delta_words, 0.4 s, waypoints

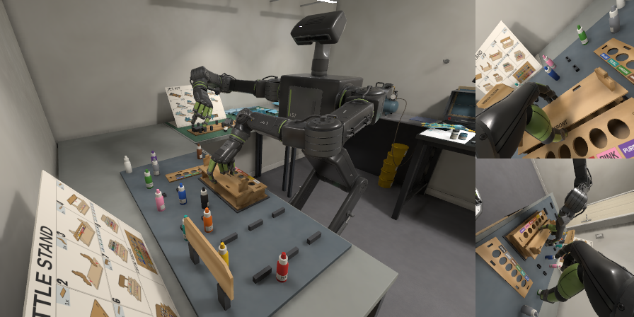R -165 260 912, -38 87 -31, 62 -2 -79, 52, tips 15 2 125, 15 92 126, 6 44 74, -10 40 66, -21 39 60. L -60 407 721, 1 100 -3, 80 1 60, 61, tips 15 -8 124, 24 -84 125, 6 -85 125, -10 -42 56, -22 -41 51. Base. Camera 1283, -1 42 91, 100 1 0

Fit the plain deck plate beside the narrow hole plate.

R left 3 down 13 near 3 tipaway 3 cw 4 tipright 4 open 1t500500500i500500500m500500500r500500500l500500500 L right 1 up 1 tipaway 0 close 15t500494500i500503500m500503500r500500500l501501501 B500500500
